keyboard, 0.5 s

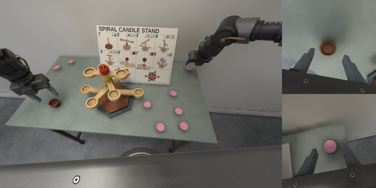R 325 459 553, 4 87 50, 100 0 -8, 55. L -457 447 292, -1 100 0, 92 0 40, 67. Base. Head -4 55. Camera 1269, 0 82 57, 100 0 0

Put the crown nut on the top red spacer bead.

L> a1 f7 q1
